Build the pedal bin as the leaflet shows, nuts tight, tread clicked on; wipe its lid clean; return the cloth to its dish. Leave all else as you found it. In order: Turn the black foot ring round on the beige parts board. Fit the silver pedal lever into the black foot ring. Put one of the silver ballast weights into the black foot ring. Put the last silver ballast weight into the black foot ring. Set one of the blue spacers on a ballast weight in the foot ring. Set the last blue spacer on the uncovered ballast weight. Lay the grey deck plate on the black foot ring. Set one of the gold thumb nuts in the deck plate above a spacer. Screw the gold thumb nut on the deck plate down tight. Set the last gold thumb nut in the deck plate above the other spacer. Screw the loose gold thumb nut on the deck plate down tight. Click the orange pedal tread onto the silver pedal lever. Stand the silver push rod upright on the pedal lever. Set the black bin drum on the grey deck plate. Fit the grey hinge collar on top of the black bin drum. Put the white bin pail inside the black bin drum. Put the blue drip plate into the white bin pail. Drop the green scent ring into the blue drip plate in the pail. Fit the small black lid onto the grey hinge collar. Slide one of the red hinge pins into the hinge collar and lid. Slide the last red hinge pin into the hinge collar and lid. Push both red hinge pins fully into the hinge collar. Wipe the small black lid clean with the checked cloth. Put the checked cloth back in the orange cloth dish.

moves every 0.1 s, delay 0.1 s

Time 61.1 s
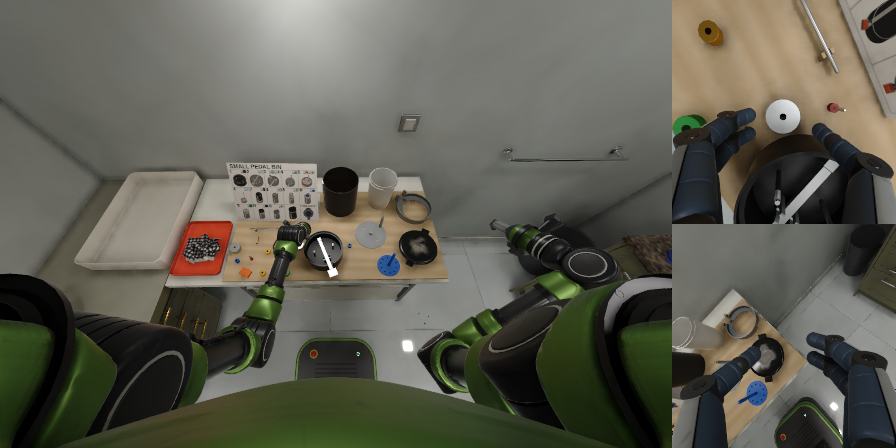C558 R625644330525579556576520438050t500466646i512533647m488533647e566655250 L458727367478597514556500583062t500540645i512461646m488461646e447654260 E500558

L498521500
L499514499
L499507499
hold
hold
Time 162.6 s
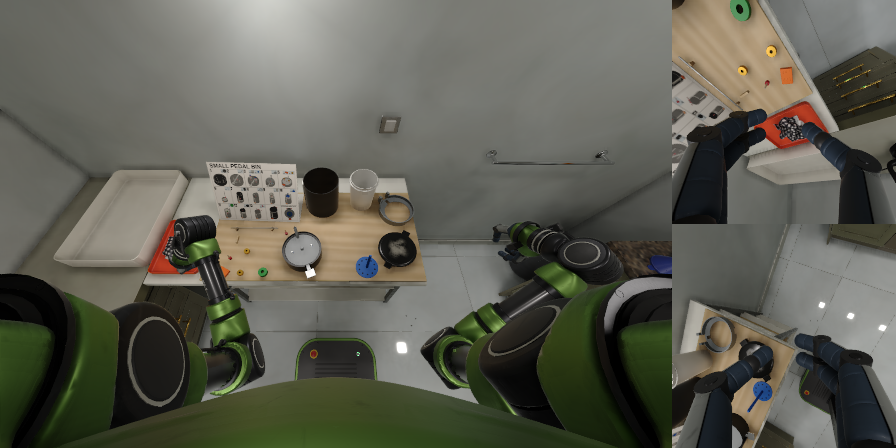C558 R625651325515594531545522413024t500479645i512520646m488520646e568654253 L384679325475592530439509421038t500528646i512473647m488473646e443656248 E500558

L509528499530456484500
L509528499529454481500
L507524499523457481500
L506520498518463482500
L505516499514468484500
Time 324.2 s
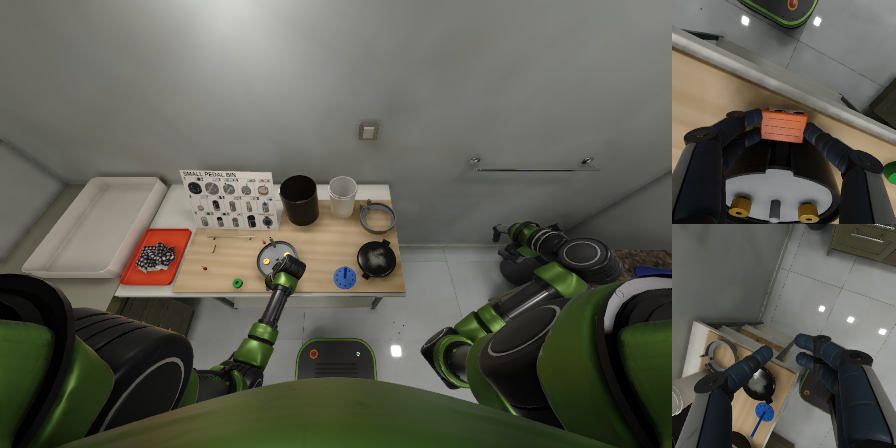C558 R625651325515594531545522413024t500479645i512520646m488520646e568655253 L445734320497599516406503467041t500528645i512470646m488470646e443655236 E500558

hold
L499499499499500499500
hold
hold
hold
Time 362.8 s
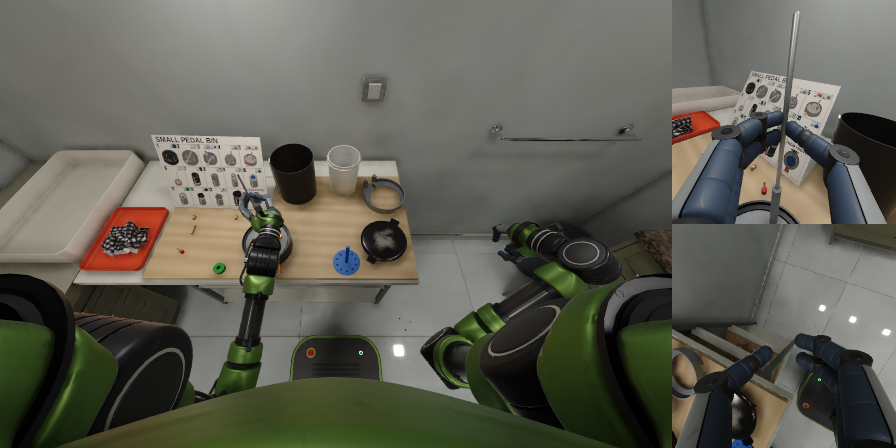C558 R625651325515594531545522413024t500479645i512520646m488520646e568655253 L432638361438500579579499562000t500509645i512492646m488492646e442653221 E500558

L500501498
L500502498
hold
L499502499
hold
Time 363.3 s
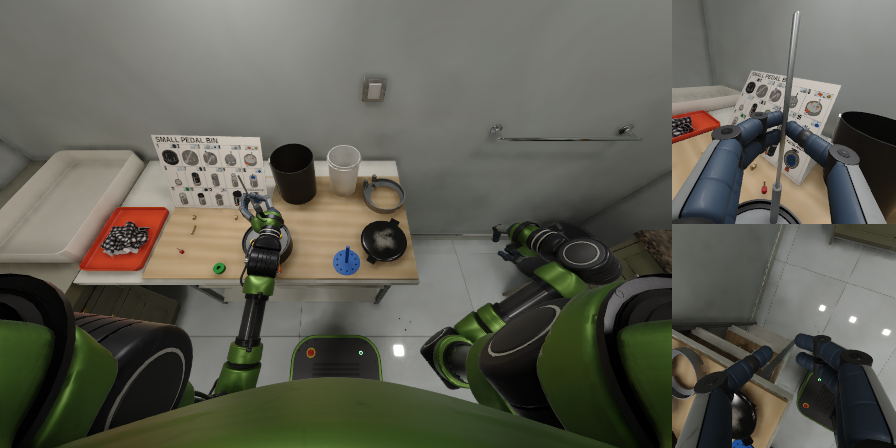C558 R625651325515594531545522413024t500479645i512520646m488520646e568655253 L432639360438500579579500562000t500509645i512492646m488492646e442653221 E500558

L499501499
L499501499
hold
L500501499
L500501498
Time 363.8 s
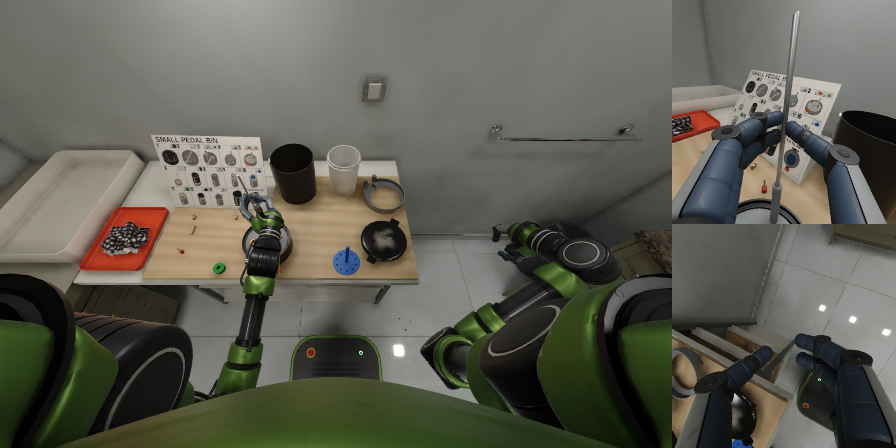C558 R625651325515594531545522413024t500479645i512520646m488520646e568655253 L431640361438500579579500562000t500509645i512492646m488492646e442653221 E500558

L500502498
hold
hold
hold
L499499499
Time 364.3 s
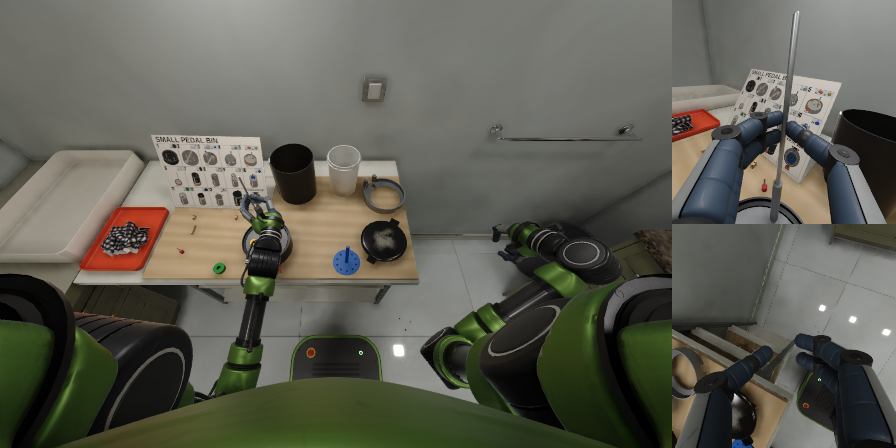C558 R625651325515594531545522413024t500479645i512520646m488520646e568655253 L432641360438500579579499562000t500509645i512492646m488492646e442653221 E500558

hold
hold
hold
L499501499
L499503499
L500506499
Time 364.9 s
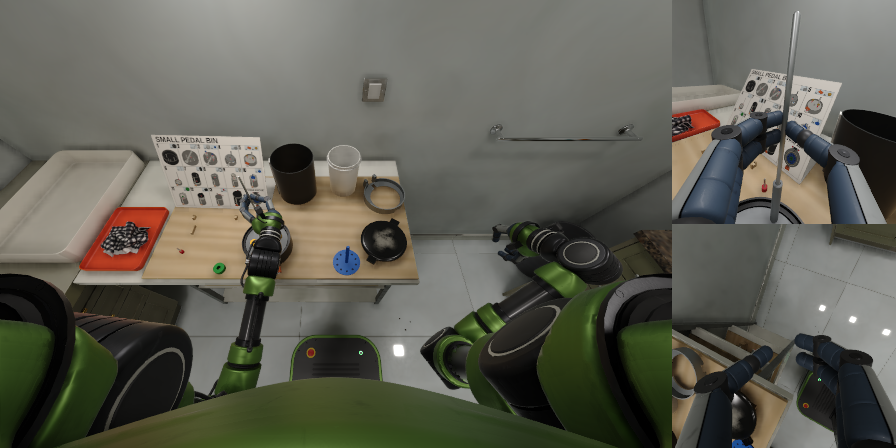C558 R625651325515594531545522413024t500479645i512520646m488520646e568655253 L431641361438500579579500562000t500509645i512492646m488492646e442653221 E500558

L500507499
L500507499
L499507499
L499507499
L499507498
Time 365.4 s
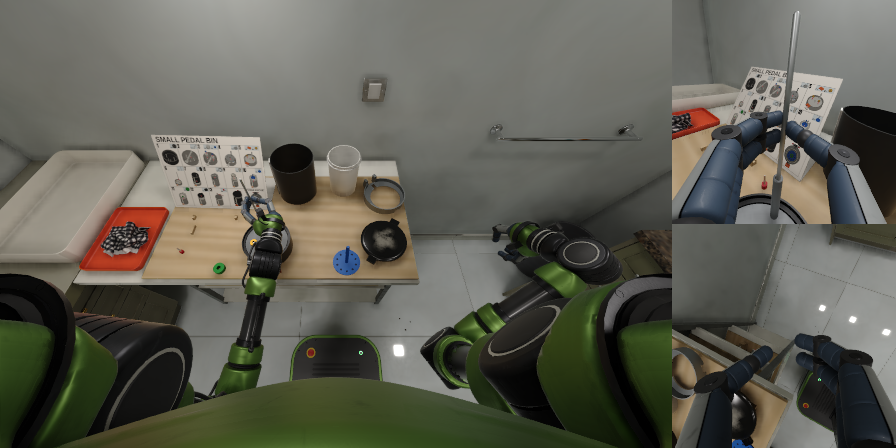C558 R625651325515594531545522413024t500479645i512520646m488520646e568655253 L432643361438500579579500562000t500509645i512492646m488492646e442653220 E500558

L500508498
L500508499
L500508499
L500507499
L500507499
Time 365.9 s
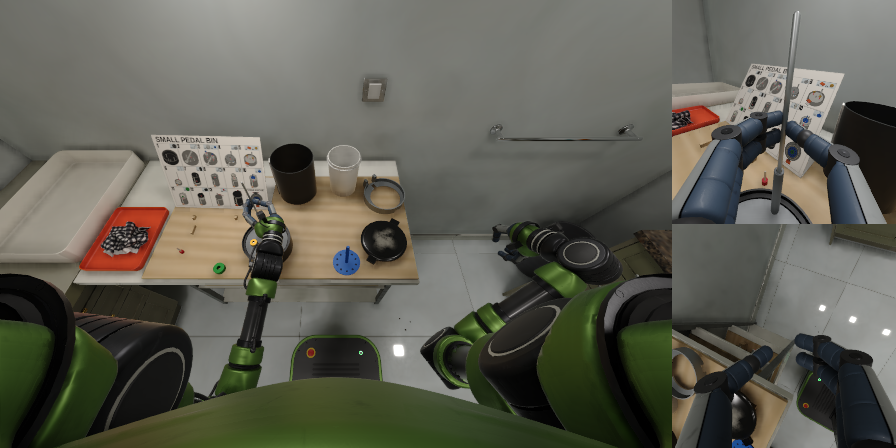C558 R625651325515594531545522413024t500479645i512520646m488520646e568655253 L432647361438500579579499562000t500509645i512492646m488492646e442653220 E500558

L499507499
L499507499
L499507499
L499507499
L499508499
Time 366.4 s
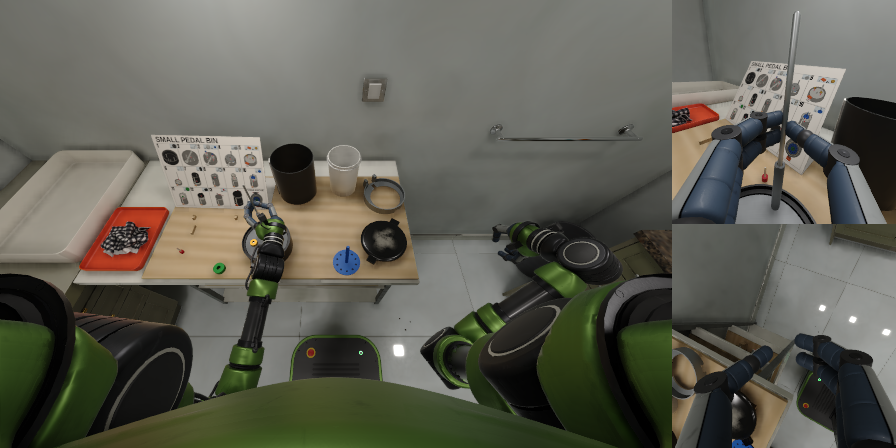C558 R625651325515594531545522413024t500479645i512520646m488520646e568655253 L432650361438500579579500562000t500509645i512492646m488492646e442653220 E500558

L499508498
L499507498
L500507498
L500507499
L500508499
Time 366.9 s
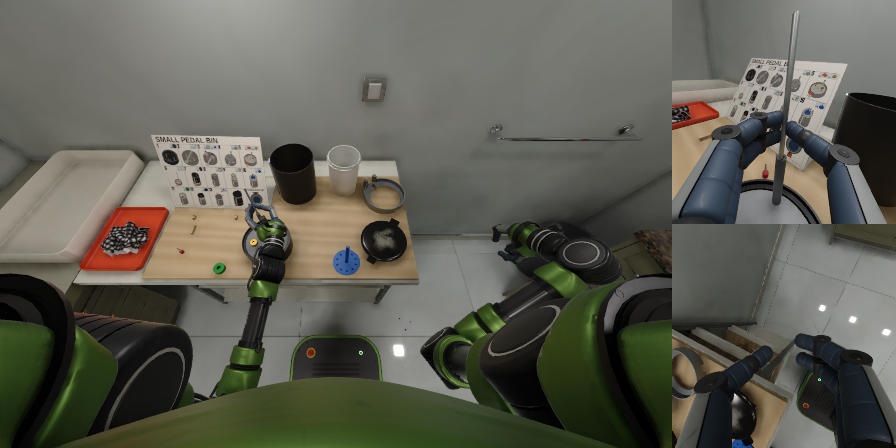C558 R625651325515594531545522413024t500479645i512520646m488520646e568655253 L431653360438500579579499562000t500509645i512492646m488492646e442653220 E500558

L500507499
L499507499
L499506499
hold
hold
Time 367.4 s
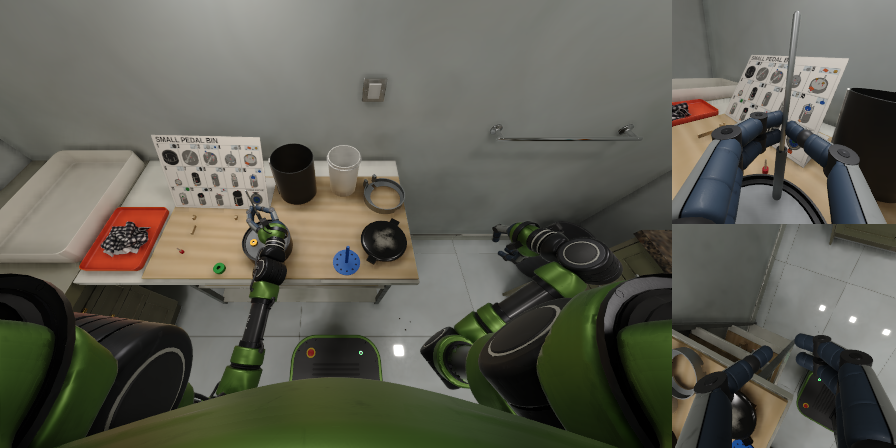C558 R625651325515594531545522413024t500479645i512520646m488520646e568655253 L431656361438500579579500562000t500509645i512492646m488492646e442653220 E500558

hold
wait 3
Lt500490496i500508497m500508497
Lt500501500i500501500m500501500
Lt500502500i500499500m500499500
Lt500503500i500498500m500498500
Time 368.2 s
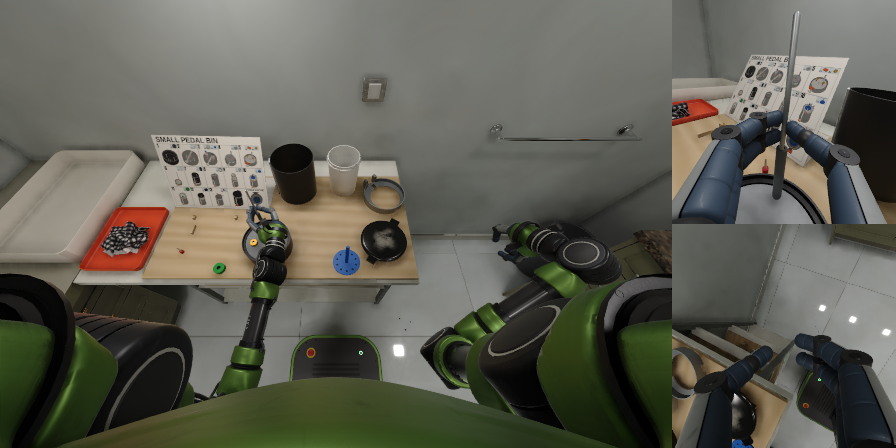C558 R625651325515594531545522413024t500479645i512520646m488520646e568655253 L431656361438500579579500562002t500510645i512491647m488491647e442653220 E500558

Lt500503499i500496499m500496499
Lt500507500i500491500m500492500
Lt500509500i500491500m500491500
L500499499
Li500496500
Lm500498500
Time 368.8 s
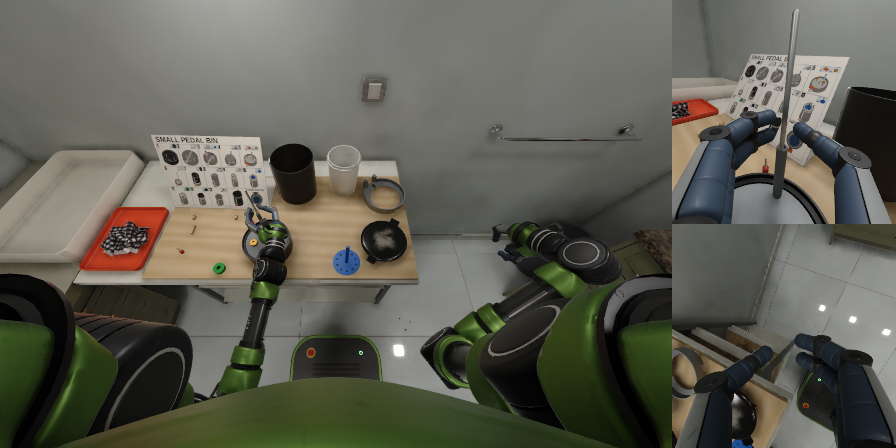C558 R625651325515594531545522413024t500479645i512520646m488520646e568655253 L431656361438500579579500562021t500520645i512482646m488482646e442653220 E500558

hold
hold
hold
hold
hold
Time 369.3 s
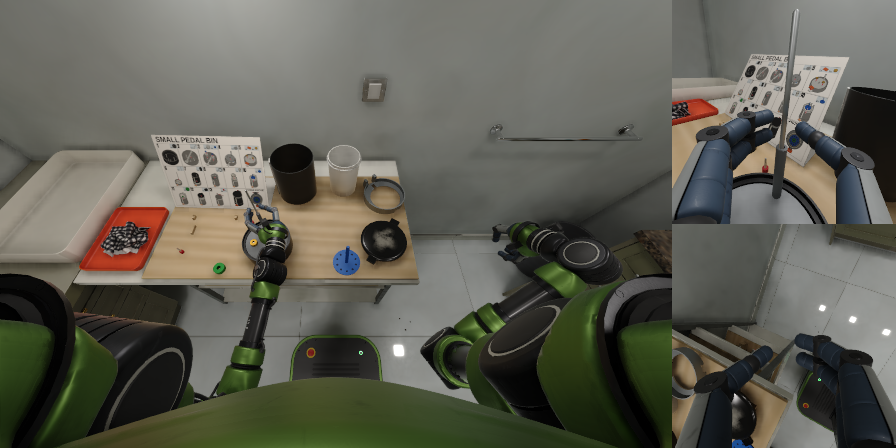C558 R625651325515594531545522413024t500479645i512520646m488520646e568655253 L432656361438500579579500562024t500521645i512480646m488480646e442653220 E500558

L502500495
L506500491
L510500485
L512499482
L512499482
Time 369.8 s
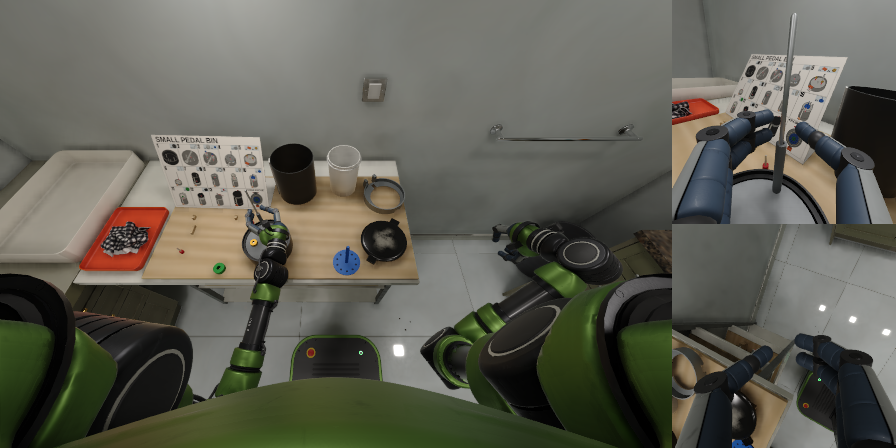C558 R625651325515594531545522413024t500479645i512520646m488520646e568655253 L433656359438500579579500562024t500521645i512480646m488480646e441652218 E500558

L510499485
L506499490
hold
hold
hold
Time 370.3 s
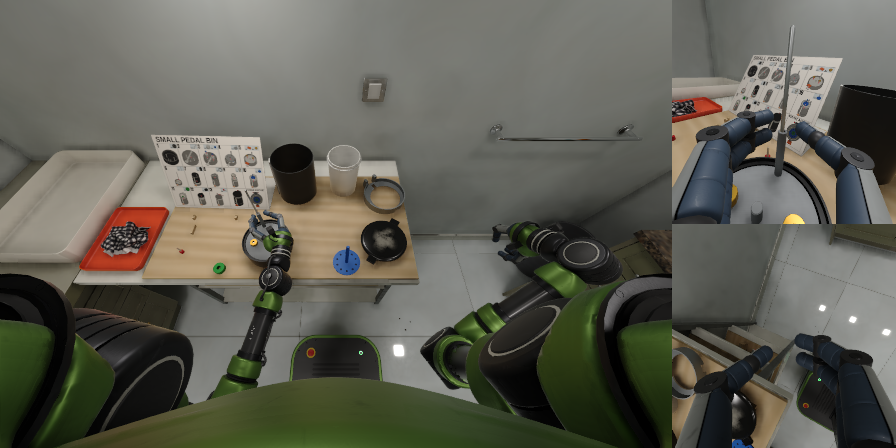C558 R625651325515594531545522413024t500479645i512520646m488520646e568655253 L437656354438500579579499562024t500521645i512480646m488480646e438651215 E500558

hold
R499497499 L500498499
R499492499e500493500 L500493499e500493500
R499484499e500485500 L500484499e500485500
R500475499e501477500 L499475499e500477500
R500468499e503472502 L499467499e500473500
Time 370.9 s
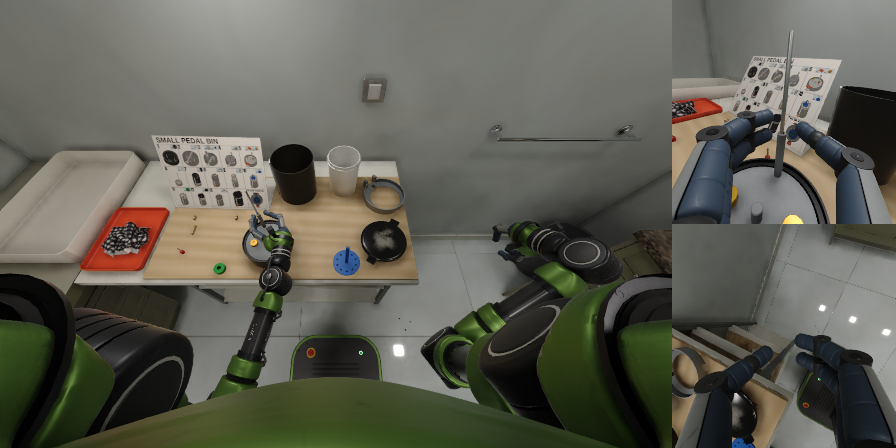C558 R624651325515594531545522413024t500479645i512520646m488520646e568654253 L437656354438500579579500562024t500521645i512480646m488480646e438651215 E500558

R500466499e503471502 L499466499e500471500
R499467499e502471501 L499467499e500471500
R499470499e500471500 L499470499e500471500
R499470499e500471500 L499470499e500471500
R499470499e500471500 L499470499e500471500
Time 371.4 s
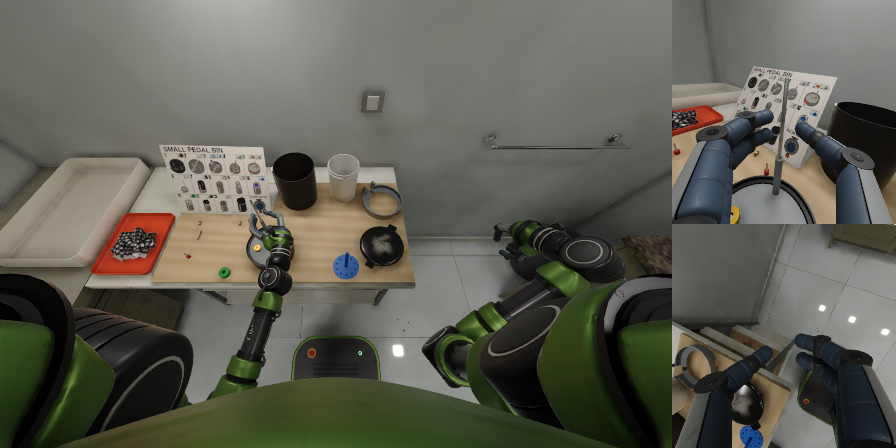C558 R624649325515594531545522413024t500479645i512520646m488520646e569654253 L437655354438500579579499562024t500521645i512480646m488480646e438651215 E500558

R500470499e500471500 L499470499e500471500
R500471499e500471500 L499471499e500471500
R500471499e499471500 L500472499e500471500
R499475499e497471498 L500475499e500471500
R499481499e496476497 L500482499e500476500
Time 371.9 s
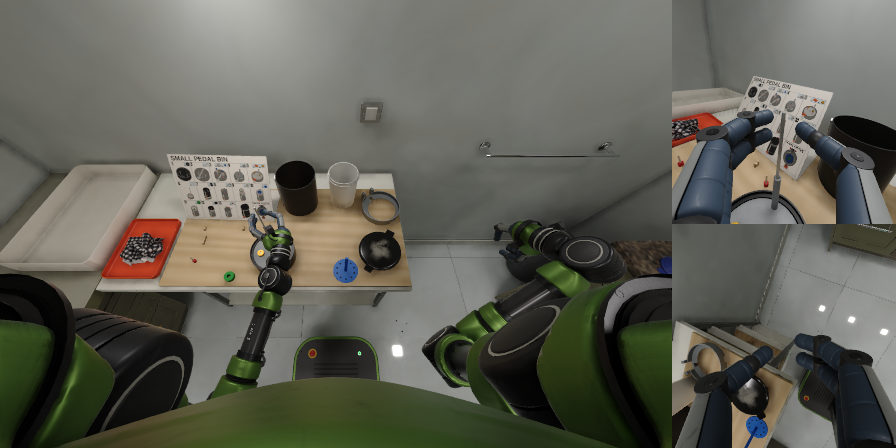C558 R625649325515594531545522413024t500479645i512520646m488520646e569654253 L437655354438500579579499562024t500521645i512480646m488480646e438651215 E500558

hold
hold
R499498498 L499498499
hold
hold
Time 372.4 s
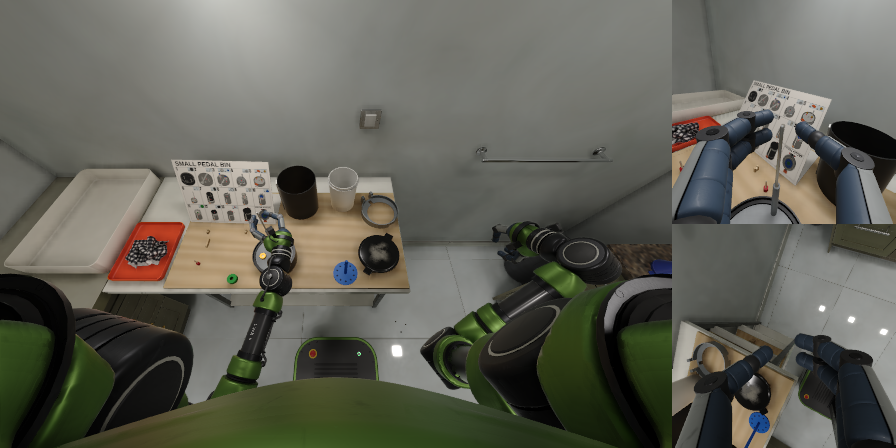C558 R625651325515594531545522413024t500479645i512520646m488520646e568655253 L437656354438500579579500562024t500521645i512480646m488480646e438651215 E500558

hold
L499496502498500498500t500504500i500496500m500496500
L499493505496501495500
L499489509495501492500
L500488512493502490500
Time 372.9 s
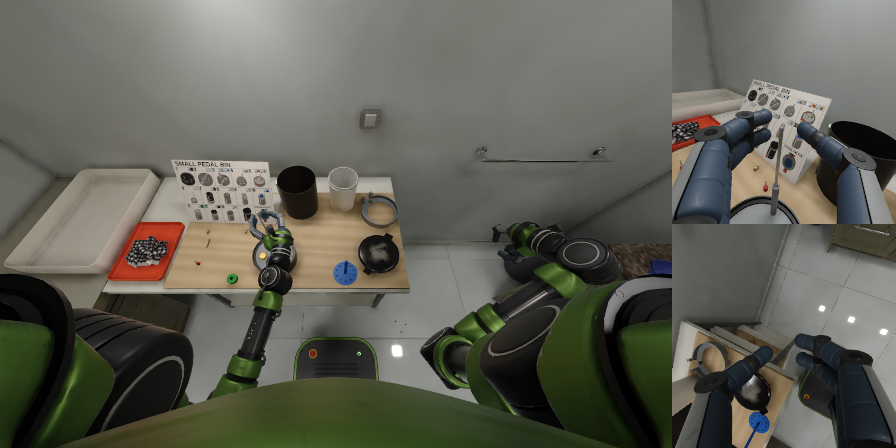C558 R624651325515594531545522413024t500479645i512520646m488520646e568655253 L437656354438502579579499562029t500524645i512478646m488478646e439651215 E500558

L501487514491503489500
L502486516490504488500
L503486523488505485500
L504486533483506479500
L504486544479507474500
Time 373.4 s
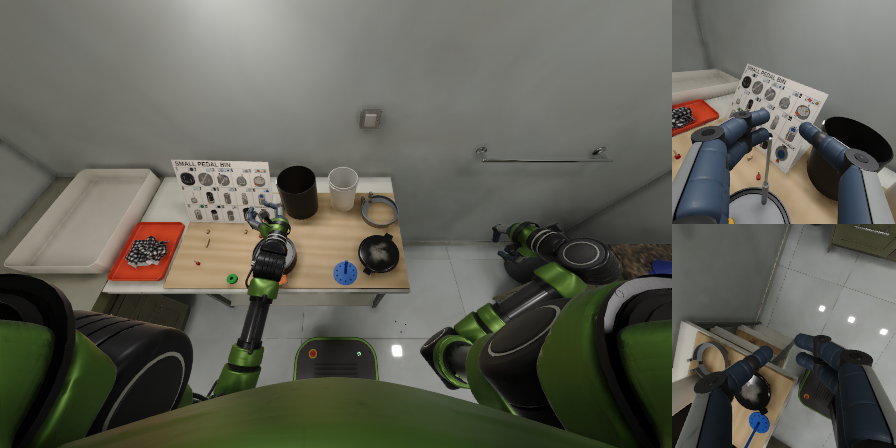C558 R624651325515594531545522413024t500479645i512520646m488520646e568655253 L437651360442520579580494560032t500525645i512476646m488476646e441653221 E500558

L505488552475508471500
L505492556474509470500
L504496556472509470500
L503500553472508470500
L501505550471508471500
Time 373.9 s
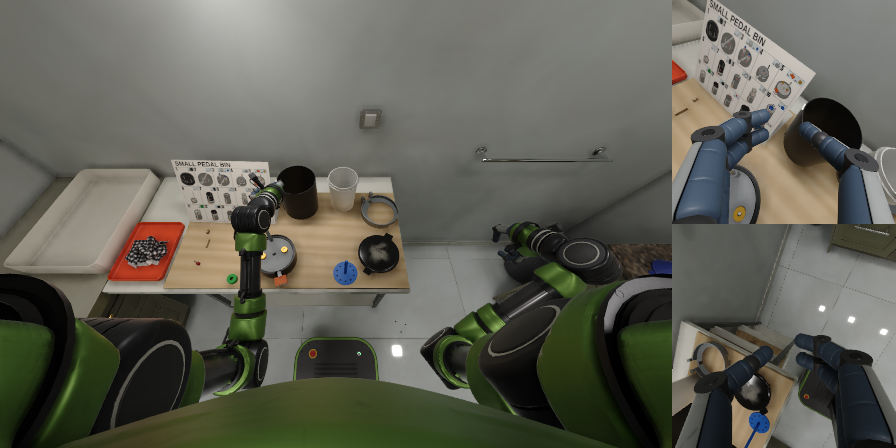C558 R624651325515594531545522413024t500479645i512520646m488520646e568655252 L439649380465562570581483556032t500525645i512476646m488476646e445655253 E500558

L500512546471507471500
L500519542471507472500
L499525536472507473500
L499528530474507476500
L499528523478506480500
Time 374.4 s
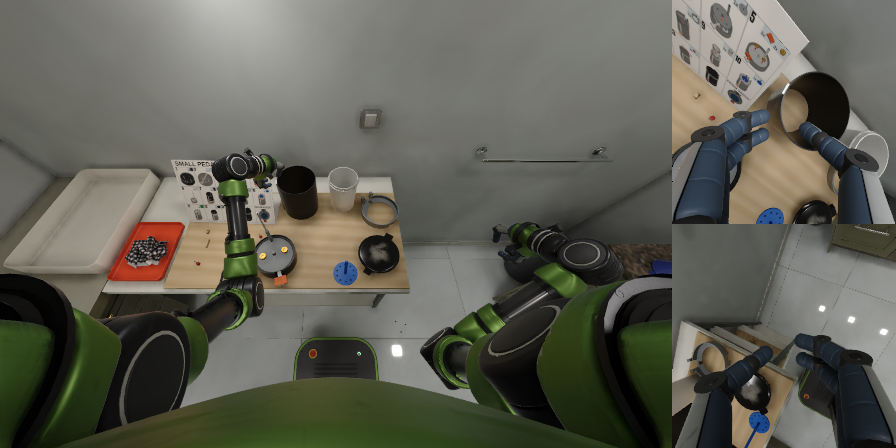C558 R625651324515594531545522413024t500479645i512520646m488520646e568655252 L440656398500591541578474557032t500525645i512476646m488476646e438645286 E500558

L499524516483504485500
L499517509488503489500
hold
hold
L500501499499500499500
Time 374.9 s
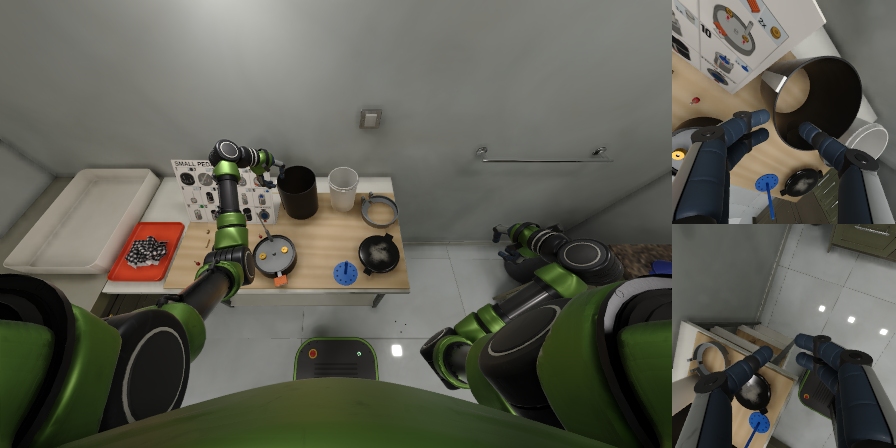C558 R625651324515594531545522413024t500479645i512520646m488520646e568655252 L441665404522596519576471559032t500525645i512476646m488476646e433635300 E500558

hold
hold
hold
L500507498500499500500
L500514497500498500500
L501522496500497500500
